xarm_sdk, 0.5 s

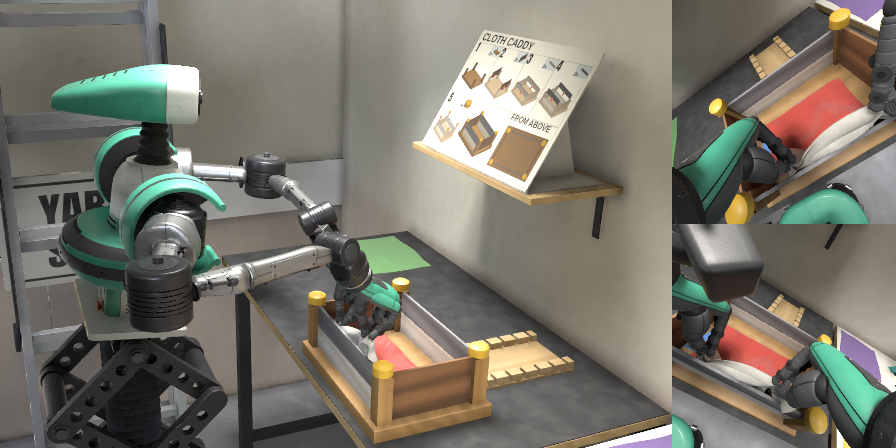R 370 -358 971, -6 18 -98, 100 1 -6, 0, tips 15 38 125, 25 49 125, 6 49 126, -10 43 56, -22 42 51. L 380 -215 923, -28 -12 -95, -96 4 28, 0, tips 9 -41 124, 23 -44 124, 6 -57 124, -10 -43 56, -22 -42 51. Base. Camera -215 -1569 1660, 37 87 -34, 92 -38 2
right.set_servo_cartesian([370.0, -358.3, 971.0, -176.6, -10.3, 89.8])
right.set_gripper_position(0)
right.move_thumb(15.2, 38.4, 125.2)
right.move_index(24.8, 49.0, 125.3)
right.move_middle(6.2, 48.9, 126.2)
right.move_ring(-10.1, 42.7, 55.5)
right.move_little(-22.1, 42.0, 50.6)
left.set_servo_cartesian([380.2, -214.6, 923.3, 163.6, -7.4, -90.0])
left.set_gripper_position(0)
left.move_thumb(9.2, -41.2, 124.1)
left.move_index(23.3, -44.2, 123.6)
left.move_middle(6.0, -56.9, 124.2)
left.move_ring(-10.0, -43.3, 55.9)
left.move_little(-21.8, -42.2, 50.7)
base.move(0.0, 0.0, 0.0)

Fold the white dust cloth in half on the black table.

right.set_servo_cartesian([393.1, -359.4, 958.2, -176.5, -10.3, 89.7])
right.move_thumb(21.0, 81.3, 100.6)
right.move_index(17.0, 29.0, 114.6)
right.move_middle(3.7, 27.8, 111.8)
right.move_ring(-10.1, 42.6, 55.8)
right.move_little(-21.7, 42.1, 50.5)
left.set_servo_cartesian([400.2, -212.5, 921.1, 165.8, -7.3, -89.7])
left.move_thumb(16.6, -61.4, 116.2)
left.move_index(20.6, -38.2, 121.0)
left.move_middle(5.5, -48.9, 121.1)
left.move_ring(-10.1, -43.4, 55.8)
left.move_little(-21.3, -42.1, 50.8)
base.move(-0.1, -0.2, 0.0)
